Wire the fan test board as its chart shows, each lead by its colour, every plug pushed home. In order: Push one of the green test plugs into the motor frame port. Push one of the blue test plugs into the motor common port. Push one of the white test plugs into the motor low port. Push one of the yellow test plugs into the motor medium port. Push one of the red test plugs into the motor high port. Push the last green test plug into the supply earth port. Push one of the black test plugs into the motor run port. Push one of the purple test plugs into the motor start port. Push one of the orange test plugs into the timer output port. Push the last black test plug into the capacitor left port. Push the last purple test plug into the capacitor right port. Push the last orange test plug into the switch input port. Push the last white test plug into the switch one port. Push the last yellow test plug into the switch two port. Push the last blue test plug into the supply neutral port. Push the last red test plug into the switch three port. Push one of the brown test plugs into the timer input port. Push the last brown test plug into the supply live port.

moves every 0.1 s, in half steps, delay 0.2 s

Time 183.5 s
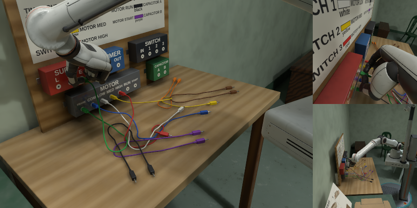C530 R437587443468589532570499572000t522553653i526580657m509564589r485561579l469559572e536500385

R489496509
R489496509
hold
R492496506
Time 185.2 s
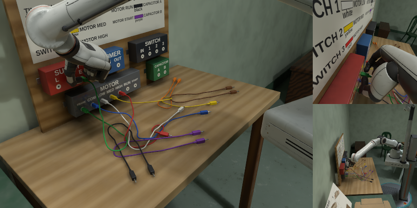C530 R437587444468589532569499572009t522545654i525588657m509563595r485559584l469557575e536500385

R514478490m500499507r500499506
R521472482t501500500m500499505r500501505l500500502
R527472476m500500503r500500503
R530474474m500500502r500500503l500500502
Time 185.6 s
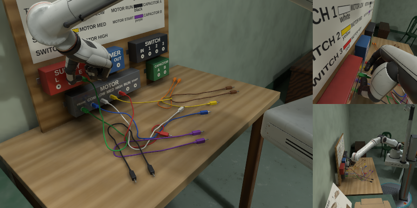C530 R439583442467589532569499572010t524545654i525589657m509562603r486557591l469556580e538495384

R524482481l501500502
R511490491l501500502
hold
R502498501l500499502
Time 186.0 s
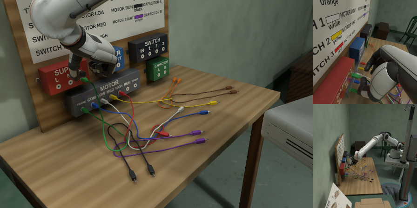C530 R443580438467589532569499572010t524544654i525589657m509561605r486557594l470556583e541489382

hold
R505496498500496500500
R507496492500488500500
R509494486498480499500
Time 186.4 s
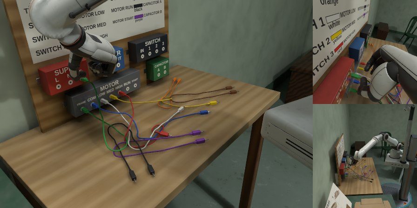C530 R443580438467589532569499573010t524544654i525589657m509561605r486557594l469555585e542488382

R513494481499474497500
R517492481499470497500
R519494477496466499500
R519494477496464499500
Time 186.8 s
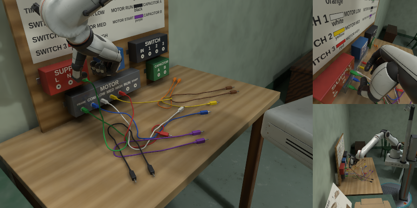C530 R445579434463590525554499584010t524544654i525589657m509561605r486557594l469555585e548479381

R520496477496464499500
R520496477496464499500
R523496476496464499500
R523498476498464499500
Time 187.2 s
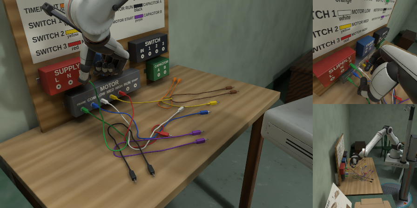C530 R448579428460591511528501596010t524544654i525589657m509561605r486557594l469555585e558469381

R522500478498464499500
R522502478496464499500
R524504479496464499500
R524506479496464499500
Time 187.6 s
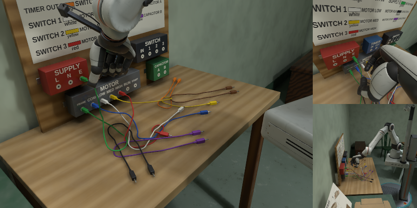C530 R453580422460592498501502600010t524544654i525589657m509561605r486557594l469555585e567462381

R525508477496464501500
R525510477496464501500
R525510477497464501500
R524510479497464501500
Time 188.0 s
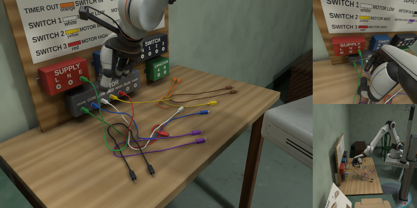C530 R459582416463592484470505595010t524544654i525589657m509562605r486557594l469555585e574458382

R527512478496464499500
R527512478496464499500
R527514478497462501500
R526512479497464501500
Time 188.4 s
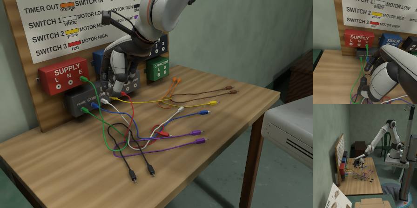C530 R464585410470592474448507585010t524544654i525589657m509562605r486557594l469555585e579456384

R526514479496468501500
R524514481496470501500
R526516479497468503500
R527516478497466503500
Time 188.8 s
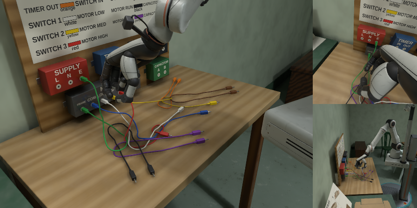C530 R470588405478591465428508568010t524544654i525589657m509562605r486557594l469555585e581455386

R529518478497464503500
R529520478496464501500
R529520478496464501500
R529520478497464503500
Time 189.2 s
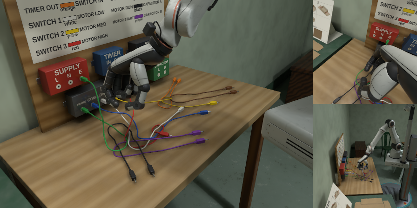C530 R477593399488590458410508543010t524544654i525589657m509562605r486557594l469555585e580456390

R529520478497464503500
R528522480495464502500
R525524481495464502500
R525528481495464502500
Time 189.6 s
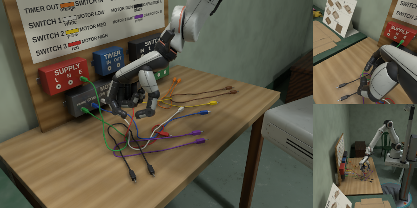C530 R483597394497589455402506520010t524544654i525589657m509562605r486557594l469555585e577458394

R523530483497464503500
R520534486497464503500
R517538489496464505500
R514542490496466505500
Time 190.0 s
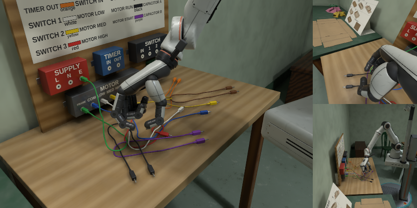C530 R489604389509588454401504489010t524544654i525589657m509562605r486557594l469555585e571464399

R511542493497468503500
R508538494497472503500
R506530496497478503500
R506522496497484501500
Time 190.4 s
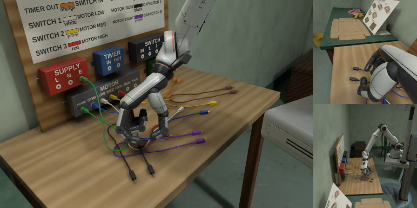C530 R492612388516588455405501468010t524544654i525589657m509562605r486557594l469555585e562472405

R504510499
R503502499
hold
hold
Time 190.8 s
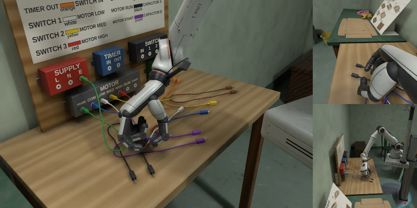C530 R492615388519587455408500461010t524544654i525589657m509562605r486557594l469555585e560476407

R502498501
hold
hold
R500498500
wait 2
R503500497
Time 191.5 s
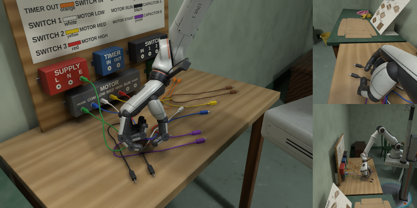C530 R492615388519587455408500462010t524544654i525589657m509562605r486557594l469555585e559476407

R508506484500498500500
R511514468
R511524462
R511530468
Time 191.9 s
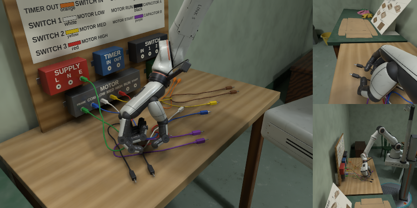C530 R493618383519587455408500461010t524544654i525589657m509562605r486557594l469555585e558476406

R510532476
R507526486
R508516494
R511508499
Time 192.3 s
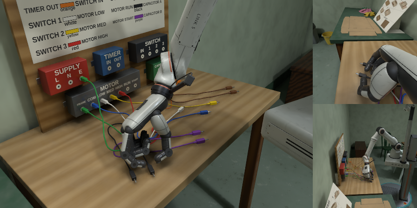C530 R494624379519587455408500461010t524544654i525589657m509562605r486557594l469555585e555479405

R506506500
R504510499
R502510501
R502506501
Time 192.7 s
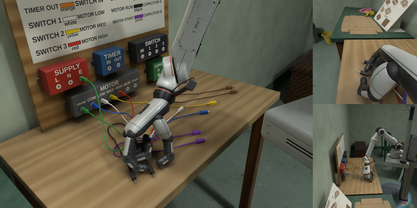C530 R496626379519587455408500461010t524544654i525589657m509562605r486557594l469555585e554480406

hold
hold
Rt499504500i500496500
hold
Ri500496500
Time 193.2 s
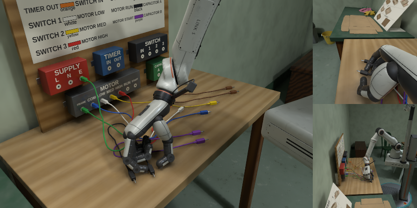C530 R495626379519587455408500461009t525545654i525588656m509562605r486557594l469555585e554481406

Rt499503501i500496501
Ri500496501
Rt499503500i501496500
Rt499504500i501495500
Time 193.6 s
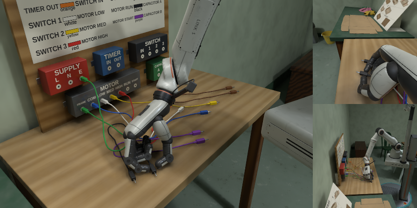C530 R495626379519587455408500461002t526549655i526582657m509562605r486557594l469555585e554481406

Ri501495500
Rt499502499i500497499l501500499
Rt500510495i501491494m500500497r500501496l501501497
Rt501518491i503484490m500499495r500500496l501501496
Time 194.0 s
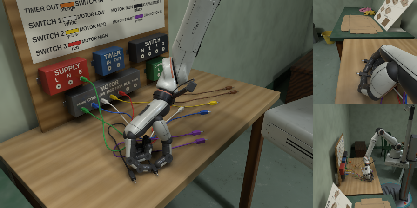C530 R495626379519587455408500461000t526550655i526580657m509562605r486557594l470555585e554481406

Rt502519490i504483489r500500496l501501496
Rt502520491i504481490m500500495r500500496l501501496
Rm500500495r500500496
Rm500500496r500501496l500501497
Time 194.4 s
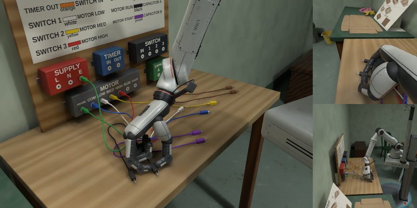C530 R495627379519587455408500461000t526551653i526579656m509561600r486557589l470557580e554481406

Ri504482489m500500496r500501496l500501497
Rm500500496r500501496l500501497
Rm500500496r499501496l500501497
Rm500501497r499501497l500501497
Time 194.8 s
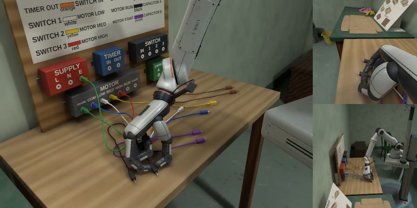C530 R495626379519587455408500461000t526551654i526578656m509561593r486558583l470558575e554481406

hold
Rm500502498r500502498
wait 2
R503494499
R503486499
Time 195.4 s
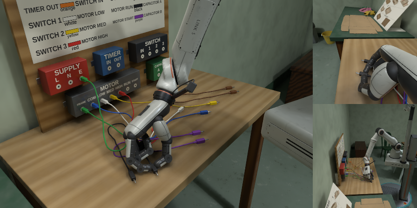C530 R495626379519587455408500461000t526551654i526578656m509563589r486560580l469559572e554481406

R503476499t502518491i504483490m500501499r499501499
R502468501t501514494i503487493m500501498r499502498l500501499
R502464505498508499500t501509496i502491495m500501498l500501498
R505462510497518497500t501508497i502492496m500500499l500500499
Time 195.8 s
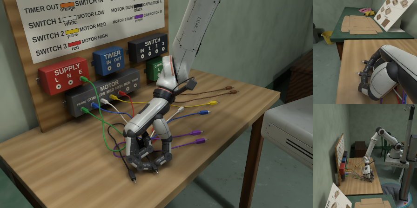C530 R496622379519587455408500461000t525552654i526578656m509564588r485561579l469560572e556478405

R507456517496528494500t501509496i501491495m500500501
R505450523496532494500t501512495i502489494r500500501l501499501
R504450527496534494500t501514494i502487493
R503452528494536494500t502516492i503485491
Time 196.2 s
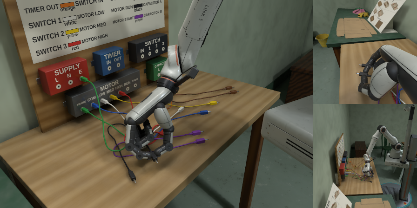C530 R496614382514586450403502476000t525551654i526579656m509564588r485562578l468560571e564470403

R502456532494536492500t502518491i503483490
R501462534496534492500t503520490i504481488
R500466536496534494500i502481488
R499468540496536494500
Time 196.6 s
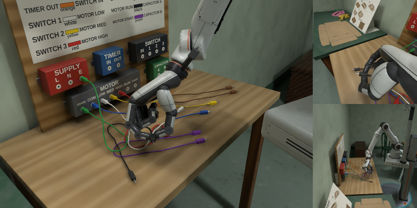C530 R495604388504583444400507503000t525552654i528579657m509565588r485561579l469559572e573463401

R498470542496536494500
R496472541496536494500
R498474544498536495500
R498474544498536495500
